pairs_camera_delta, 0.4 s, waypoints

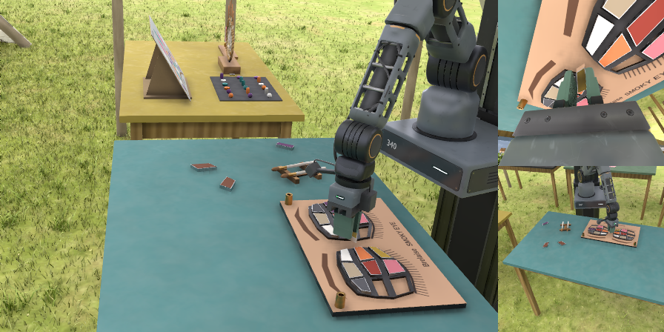R 196 125 1201, -6 92 39, 58 -29 76, 18. Base. Camera 1441, 5 -92 -40

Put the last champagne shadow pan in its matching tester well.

position x=-1 y=+2 z=+0 rotation rx=+0.3 ry=+0.2 rz=-0.5 grip=-18 | base forward=-9 left=+0 turn_left=+0.1
